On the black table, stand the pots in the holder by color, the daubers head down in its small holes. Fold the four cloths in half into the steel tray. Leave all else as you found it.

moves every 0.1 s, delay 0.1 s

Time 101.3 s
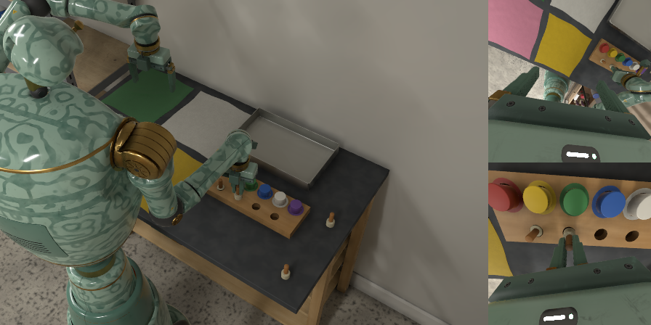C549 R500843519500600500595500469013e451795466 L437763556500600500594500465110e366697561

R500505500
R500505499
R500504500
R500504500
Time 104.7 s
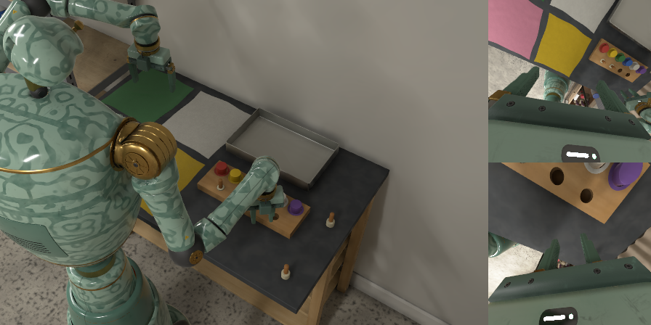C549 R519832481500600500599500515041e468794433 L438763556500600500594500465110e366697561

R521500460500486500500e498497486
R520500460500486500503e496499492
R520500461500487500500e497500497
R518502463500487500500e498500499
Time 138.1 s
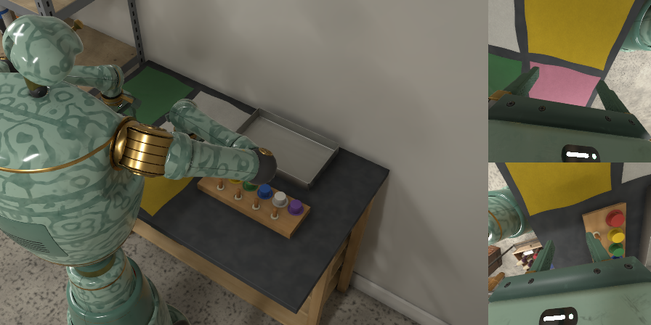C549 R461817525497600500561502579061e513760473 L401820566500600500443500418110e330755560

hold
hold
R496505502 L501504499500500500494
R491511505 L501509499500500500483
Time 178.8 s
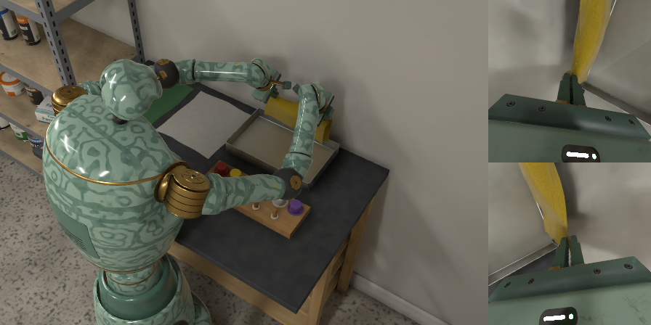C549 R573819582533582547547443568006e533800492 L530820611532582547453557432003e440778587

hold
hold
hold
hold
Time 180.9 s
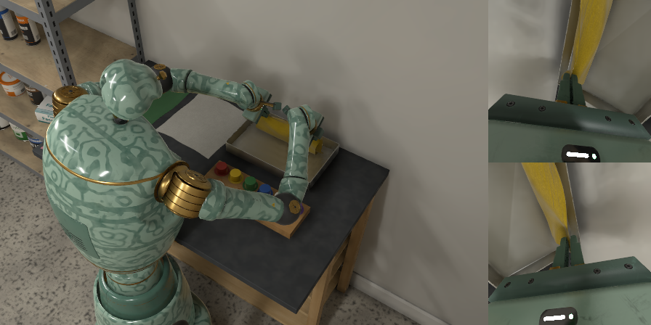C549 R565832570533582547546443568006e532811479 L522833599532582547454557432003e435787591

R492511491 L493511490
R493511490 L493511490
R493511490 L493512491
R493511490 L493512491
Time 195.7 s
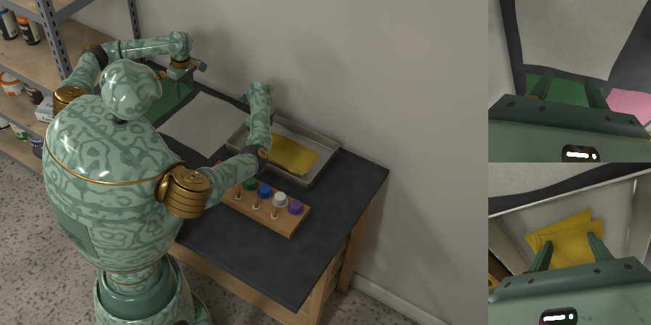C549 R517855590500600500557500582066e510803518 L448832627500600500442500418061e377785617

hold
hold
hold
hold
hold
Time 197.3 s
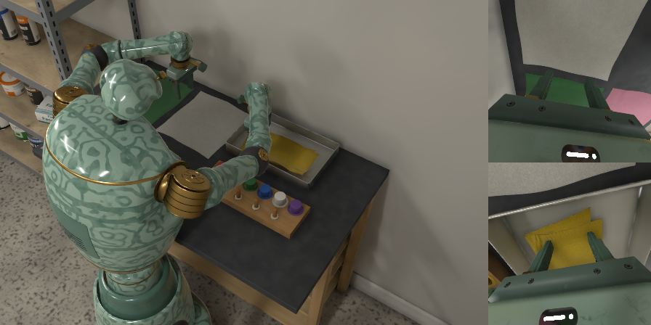C549 R515855589500600500553500585066e510804517 L448832627500600500442500418061e377785617

R495500498500497501500
R495501498500497500500
R495501498
R496500498499498500500
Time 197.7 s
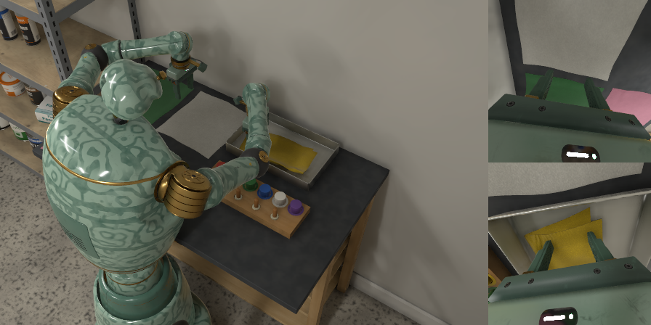C549 R514855588500600501549500587066e511805516 L448832627500600500442500418061e377785617

R497500499499498500500
R498501499
hold
hold
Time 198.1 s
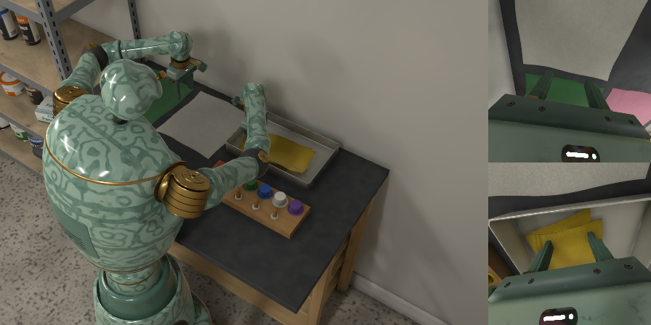C549 R512855588500600500547500588066e510805516 L448832627500600500442500418061e377785617

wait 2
R501500500
R502500500500501501500
R503501501500502500500
R504500501500502500500
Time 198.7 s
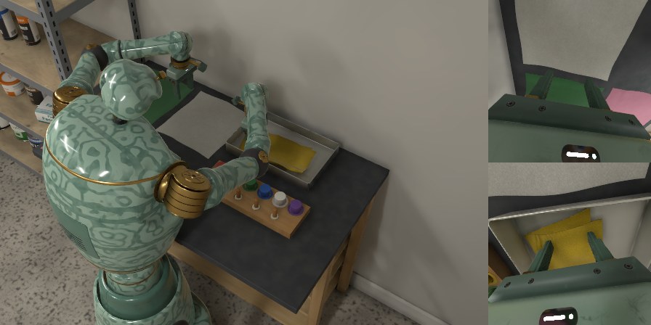C549 R513855588500600500548500588066e510805516 L448832627500600500442500418061e377785617

R505500501500503500500
R505501501500503500500
R505500501500503500500
R505500500500503500500
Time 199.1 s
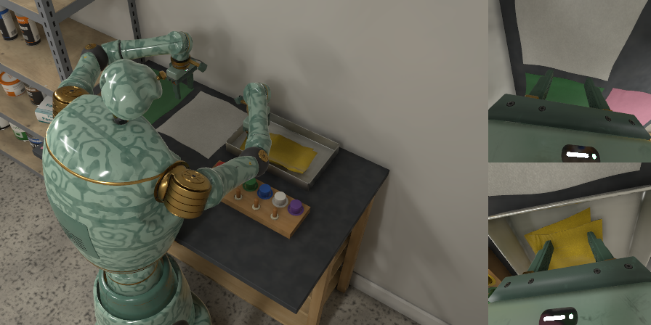C549 R515855589500600500551500586066e510804516 L448832627500600500442500418061e377785617

R506500501500503500500
R506500501500503500500
R505500501500503500500
R504500500
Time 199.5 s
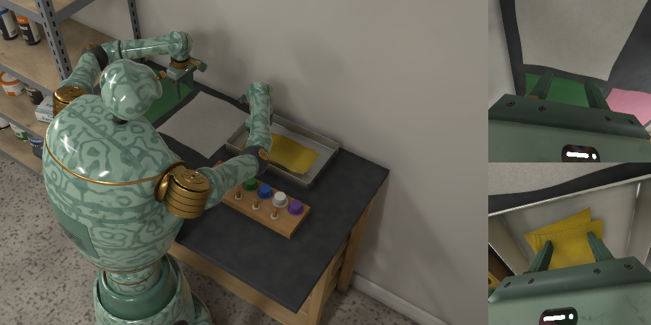C549 R517855589499600500555500584066e510803517 L448832627500600500442500418061e377785617

R504500500500502499500
R503501500
R501501500500501500500
R500500500
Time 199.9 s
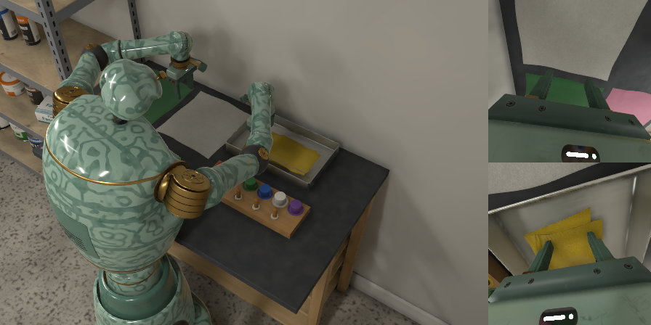C549 R518855589500600500557500582066e510803517 L448832627500600500442500418061e377785617

hold
hold
R500497500
R500493500500500500497
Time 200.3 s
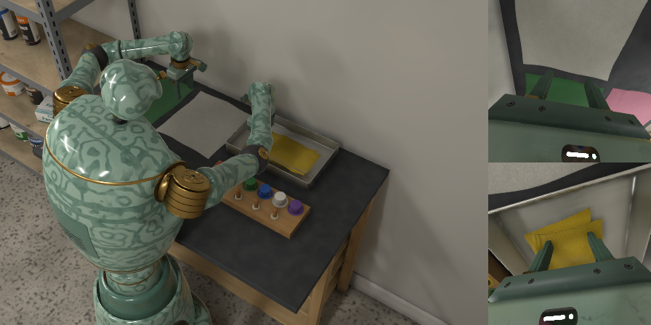C549 R518855589500600500557500582066e510802517 L448832627500600500442500418061e377785617

R499490502500502500500
R499490504500505500500
R498493508500510500500
R498496510500514500497
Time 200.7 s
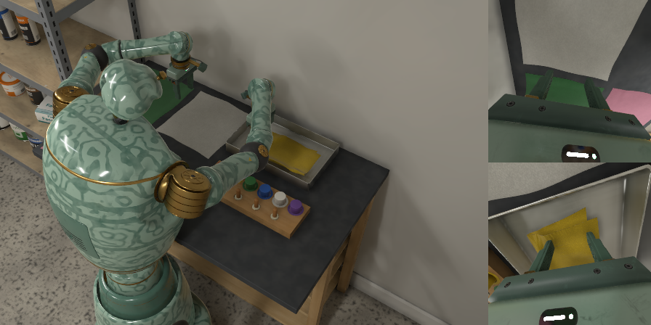C549 R518852591500600500561500579063e510801518 L448832627500600500442500418061e377785617

R498498512500515499500
R499498513500515499500
R498499512500515499500
R498499511501514500497
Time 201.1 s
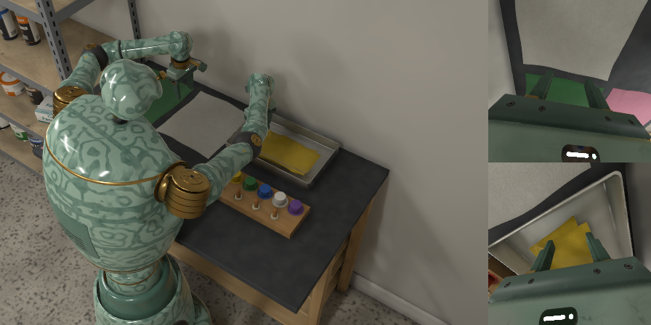C549 R518851596500600499577501564060e505795524 L448832627500600500442500418061e377785617

R499500509501511500500
R500501507500508500500
R501502504500504499500e478480514
R501503501e483485509
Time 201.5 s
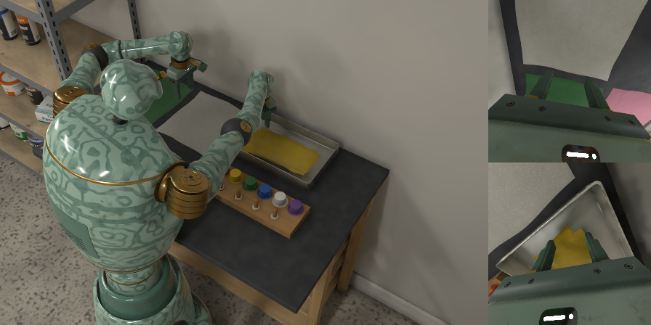C549 R517852599499600499585501552057e497788530 L448832627500600500442500418061e377785617

Re490492505
hold
hold
hold
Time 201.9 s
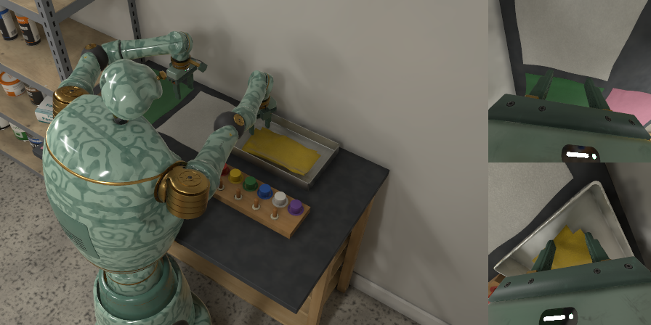C549 R517853600500600500585500552057e492784533 L448832627500600500442500418061e377785617

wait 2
R499500500e506507497
R498502498e517518490
R497503496e520522487
R498503495
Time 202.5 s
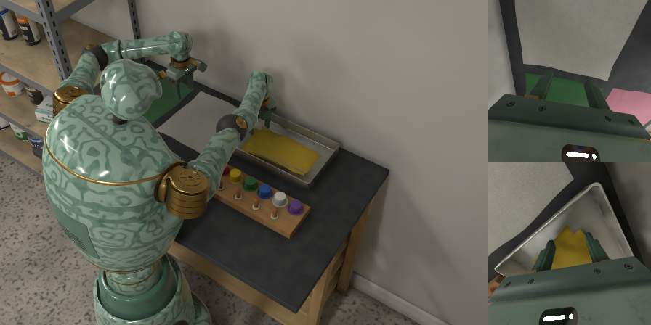C549 R517853600500600500585500552057e495787531 L448832627500600500442500418061e377785617

R498503497
R498503499
R499503500
R500502499
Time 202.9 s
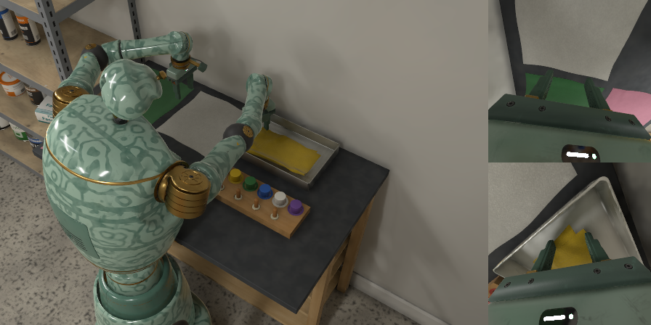C549 R516855598500600500585500552057e499791529 L448832627500600500442500418061e377785617

R500502499
R500503500
hold
R500499499
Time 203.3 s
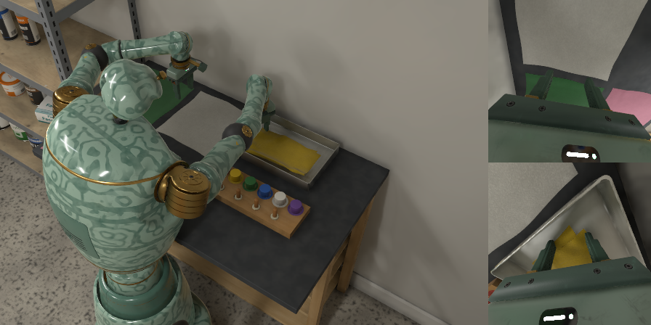C549 R516856598500600500585500552057e498791529 L448832627500600500442500418061e377785617

hold
hold
R499500500
hold
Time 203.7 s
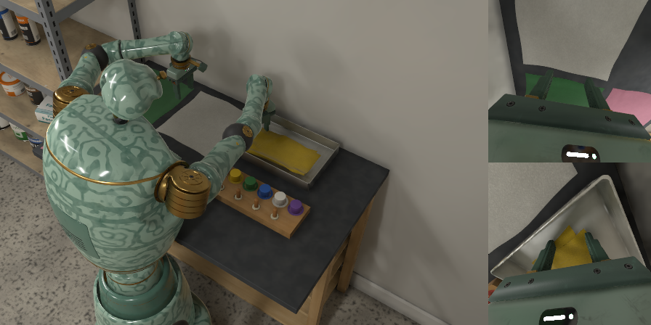C549 R516856598500600500585500552057e499791529 L448832627500600500442500418061e377785617

hold
hold
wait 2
R500501500500500500494
R500501500500499500500
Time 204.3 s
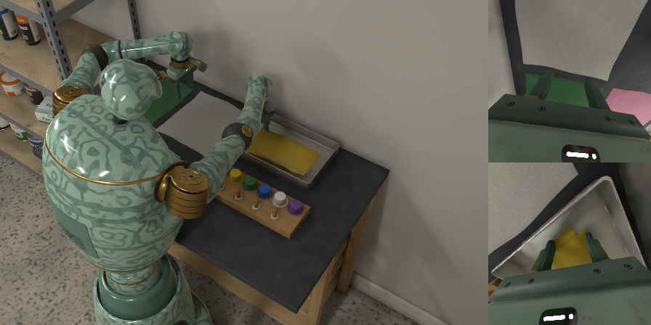C549 R516856598500600500585500552057e498791529 L448832627500600500442500418061e377785617

R500501499500498500490
R500501499500497500500
R500501499500497500497
R500501499500497500500
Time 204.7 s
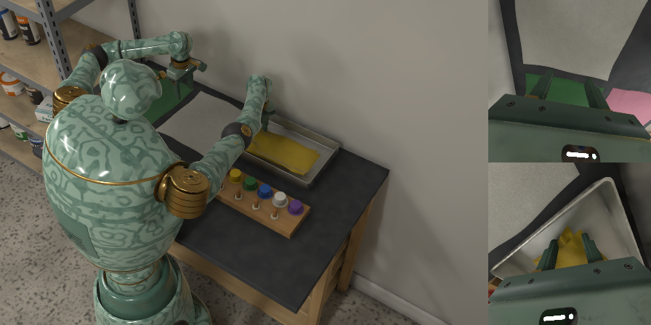C549 R516856598500600500584500554046e498791529 L448832627500600500442500418061e377785617

R500501500500497500495
R500501500500497500500
R500501499500497500500
R500501499
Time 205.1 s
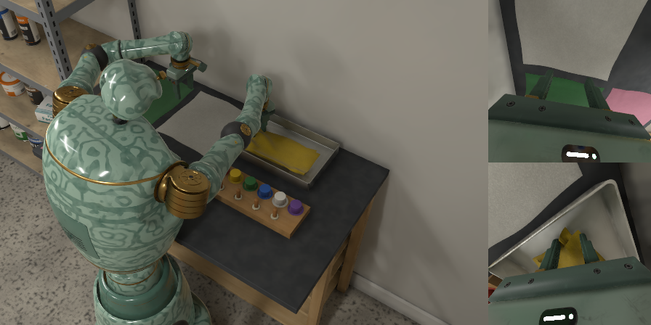C549 R516856599500600500582500558038e497790530 L448832627500600500442500418061e377785617

hold
hold
R499494498500500500503
R498486497500500500507
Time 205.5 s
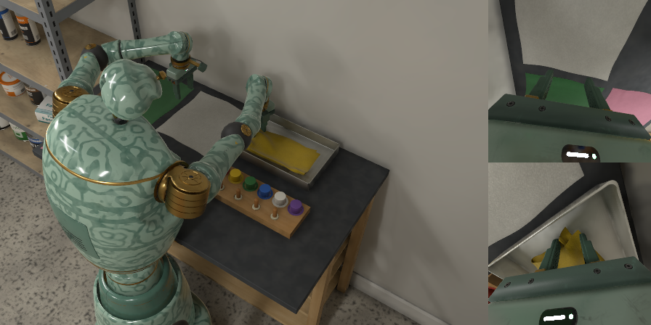C549 R516856598500600500581500559038e498791529 L448832627500600500442500418061e377785617

R498478496
R496473496500500500506
R492468495500499500500
R488467495500497500504
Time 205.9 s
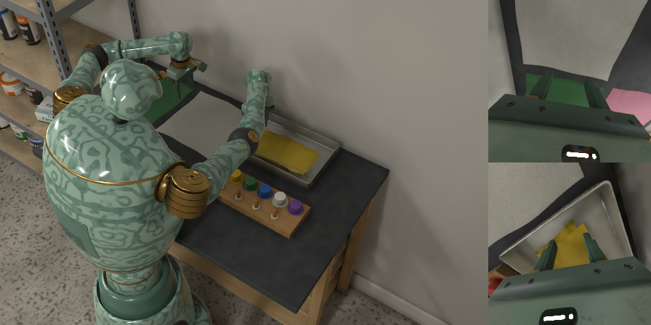C549 R516848597500600500581500559051e503793526 L448832627500600500442500418061e377785617

R483472496499492500500
R479479497499486501503
R475484499499483501500
R473488499500484500500
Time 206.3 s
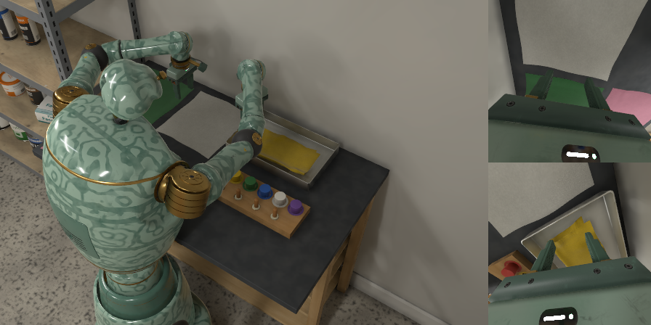C549 R509836596500600500574500568058e505794525 L448832627500600500442500418061e377785617

R472491501500486500500
R472494502500490500500
R473497504
R476500504500498500503
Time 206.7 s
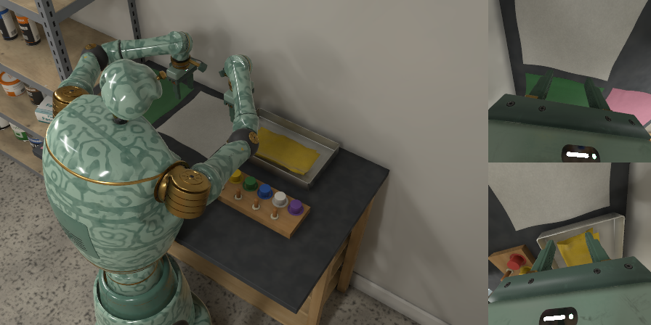C549 R498832596500600501559499581058e502794526 L448832627500600500442500418061e377785617

R482501503
R487501503
R493500501
R497500500
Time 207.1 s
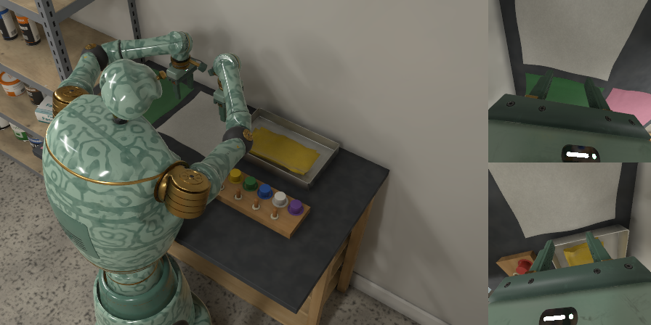C549 R490833598501600500557499582061e498794528 L448832627500600500442500418061e377785617

hold
hold
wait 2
R499505499 L499506499
R498512499 L499513499
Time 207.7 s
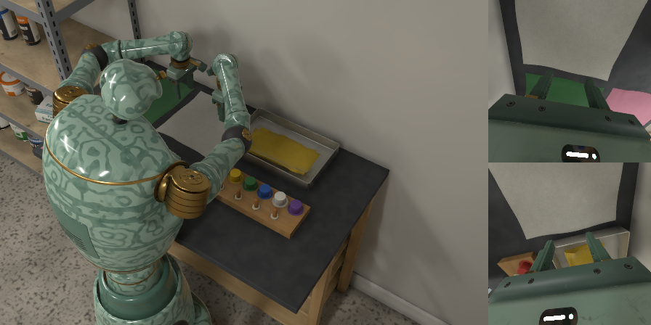C549 R489833598500600500557499582061e498794528 L448832627500600500442500418061e377785617

R497518499 L498520500
R497521499 L497523500
R497525498 L497527500
R496527498500500501500 L497529500
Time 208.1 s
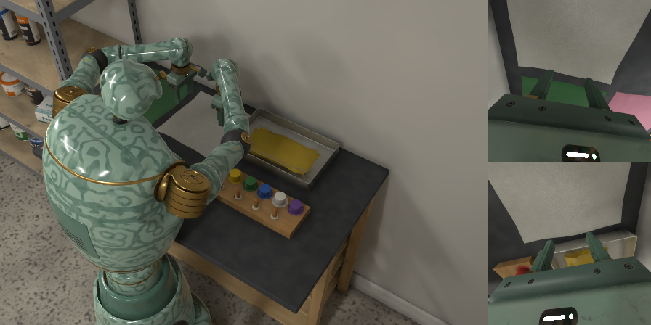C549 R489840598500600500557500582061e497797527 L447840627499600500442500418061e376789616

R497525498 L497527499500500499500
R497520499500500500500 L498522499
R498515499 L498515500
R498510499 L499511500
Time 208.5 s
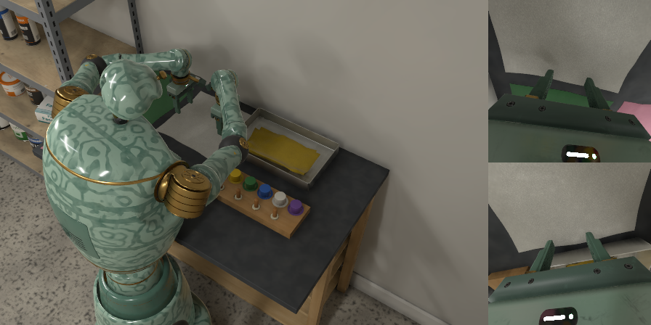C549 R487850598500600500557500582061e495802526 L446851627500600500442500418061e375795614

R499505499 L499506500
hold
hold
hold
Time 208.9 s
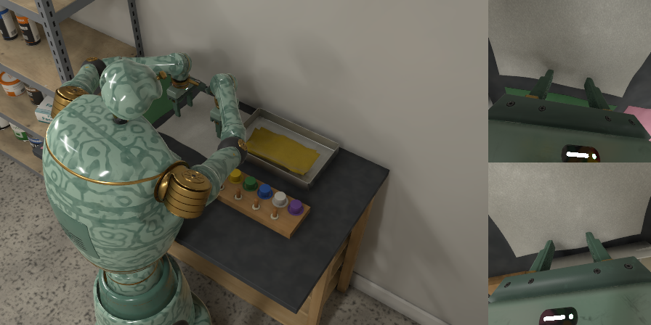C549 R487853597500600500558500582061e495803526 L446854627500600500442500418061e375797614

R500501500 L500500499
R500504500 L500503499
R500505500 L500505499
R500506500 L500506500
R500505500 L500505500
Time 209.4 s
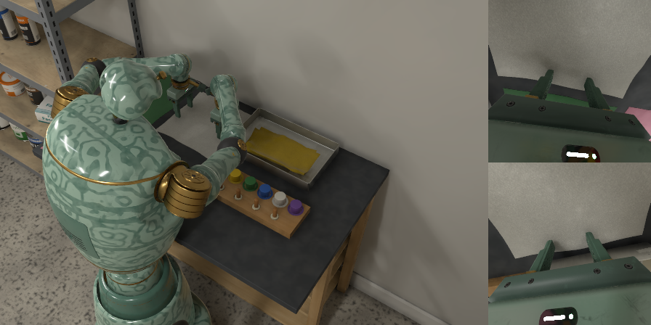C549 R487854598500600500558500582061e494803526 L446855627500600500442500418061e375798613

R500505500 L499505499
R500504500 L499505499
R500504499 L500504499
R500504499500500500497 L500504499
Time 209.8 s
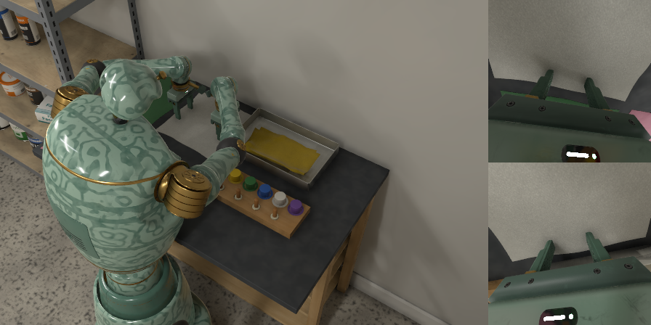C549 R487857598500600500558500582061e494804526 L446857627500600500442500419061e375799613

R500504499500500500496
R500503500
R501503500500500500503
L500503499
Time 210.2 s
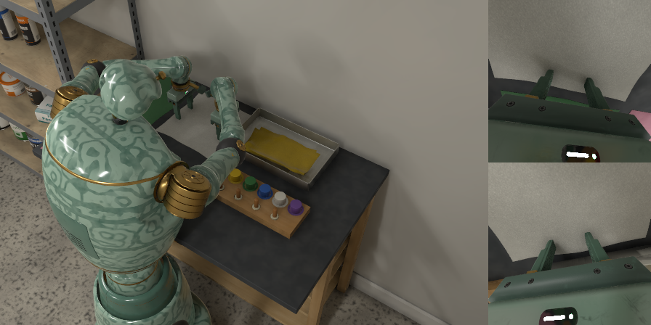C549 R487857598500600500557500582057e493804526 L446857627500600501442501419061e375799613

hold
hold
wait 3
R500503500500501500490 L500503499499499500490
R500503500500501500490 L500503499499499500490
